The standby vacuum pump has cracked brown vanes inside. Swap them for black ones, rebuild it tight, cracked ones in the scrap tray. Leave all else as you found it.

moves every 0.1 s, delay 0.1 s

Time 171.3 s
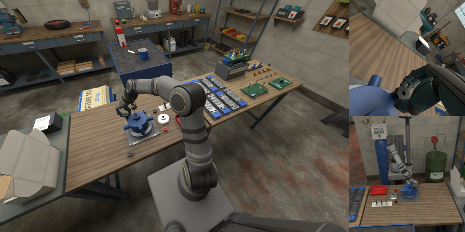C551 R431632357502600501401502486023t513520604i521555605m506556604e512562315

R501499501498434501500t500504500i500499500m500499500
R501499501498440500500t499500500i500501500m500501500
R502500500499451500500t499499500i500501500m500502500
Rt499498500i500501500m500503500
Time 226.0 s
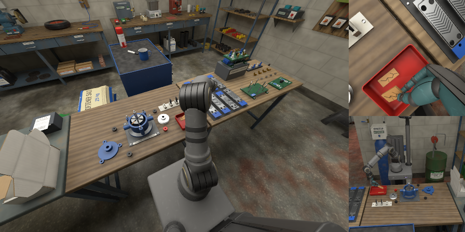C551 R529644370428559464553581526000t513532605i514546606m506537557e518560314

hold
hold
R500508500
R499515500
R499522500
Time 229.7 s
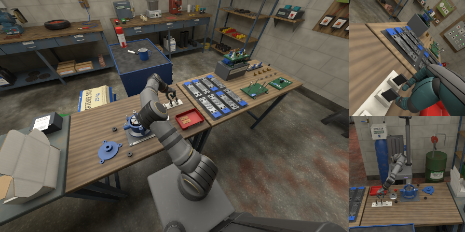C551 R496644406500600500590500544008t512525604i513554605m506537562e483583316

R501505500
R501510500
R501513500
R501512500
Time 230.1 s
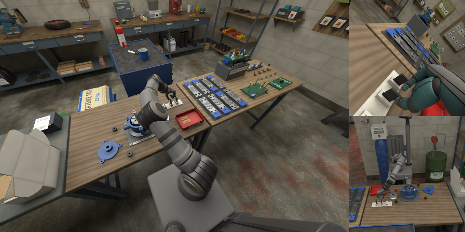C551 R496646406500600501589499545008t512525604i513554605m506537562e482583316

R501509500
hold
hold
R501500500t500502500i500498500
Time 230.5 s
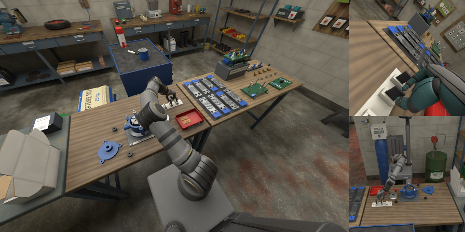C551 R496649406500600501590500545008t512525604i513554605m506537562e482584316

Rt500504500i500496500
Ri500495500
Rt500504500i500495500
Rt500504500i501495500
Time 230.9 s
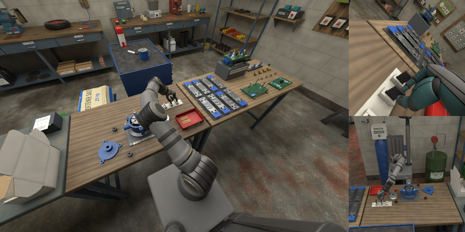C551 R496649406500600500590500545003t513528604i513550605m506537562e482584316

Ri501495500
Rt500504500i501495500
Rt500501500i500498500
Rt500503499i500495498
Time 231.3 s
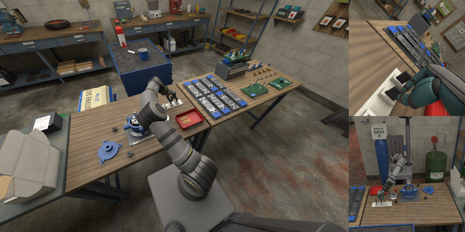C551 R496649406500600500590500545000t513531605i514546606m506537562e482584316

Rt501504498i501494497m500500497
Rt501509498i501495498
Rt501509498i501496499
Rm500500497
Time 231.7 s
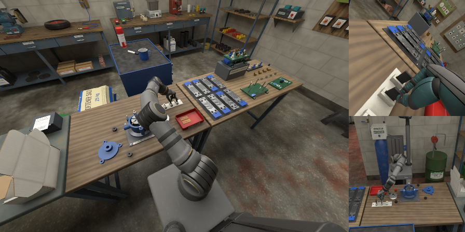C551 R496649406500600500590500545000t513530605i514543605m506537559e482584316

hold
hold
hold
R500498500
R500490500
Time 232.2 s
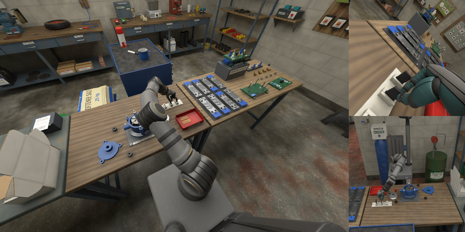C551 R496649406500600500590500545000t513531605i514544606m506537557e482584316

R500482500
R501476500
R501477500
R501483500
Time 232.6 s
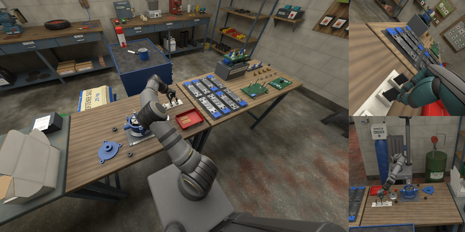C551 R496645406500600500589500545000t513531605i514544606m506537557e483582315

hold
hold
hold
hold
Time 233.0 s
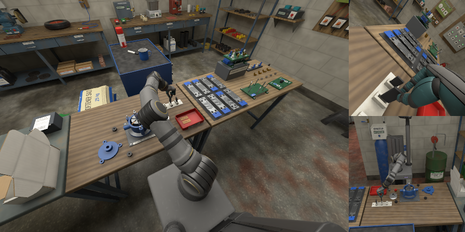C551 R496641406500600501590500545000t513531605i514544606m506537557e483581315

R493490497500492500500
R484479492500483500500e496481480
R468468483500469500500
R456463473501458499500
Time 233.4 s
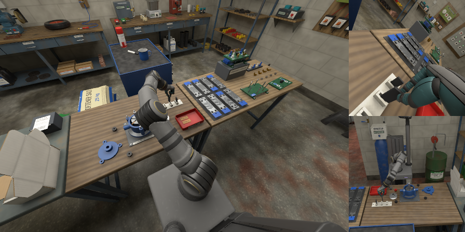C551 R494638405500600500586500551000t513531605i514544606m506537557e483578312

R449462463502452499500
R447464454502452499500
R450468446501457499500
R454473440501464500500
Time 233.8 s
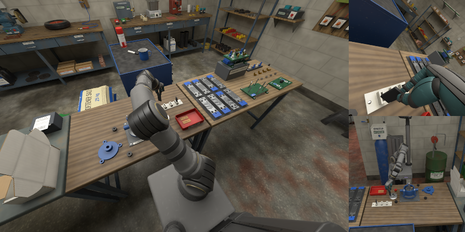C551 R477625393501600503546497589000t513531605i514544606m506537557e486563296

R459478435500474500500
R463483431500483500500
R468490431499491500500
R473498435
